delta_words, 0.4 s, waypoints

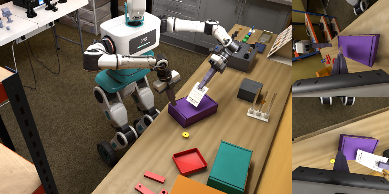R 164 939 1059, 31 95 -1, 81 -26 52, 0. L 310 887 1137, -57 67 -49, 51 75 43, 0. Base. Camera 1064, 2 65 76, 100 -2 0

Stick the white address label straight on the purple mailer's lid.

R right 1 tipaway 0 open 1 L left 6 down 46 near 3 cw 7 close 1 B500500500
